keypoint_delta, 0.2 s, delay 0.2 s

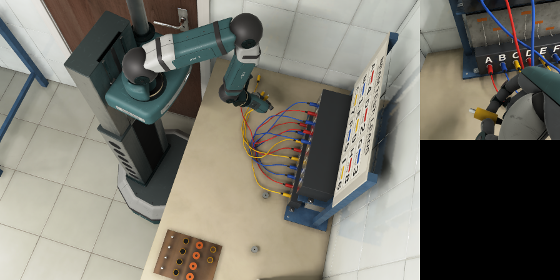R 218 1470 781, 32 72 61, 71 25 -66, 2, tips 17 35 105, 19 57 108, 7 45 63. Base. Camera 2420, 0 93 38, 100 1 0

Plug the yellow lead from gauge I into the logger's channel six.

R472440424536491492519496492t503516492i503483489m500500500
